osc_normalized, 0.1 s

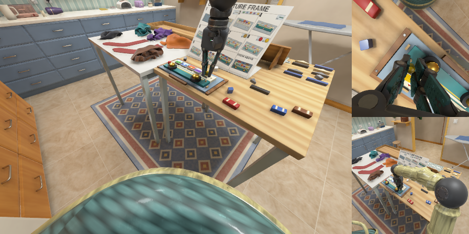R 611 88 897, 1 0 -100, 2 100 0, 13. Base. Camera 109 29 1135, 62 25 -74, 38 -92 0

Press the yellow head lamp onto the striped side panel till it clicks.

[-0.007, -0.002, -0.017, 0.000, 0.000, 0.000, 1.00, 0.000, 0.000, 0.000]
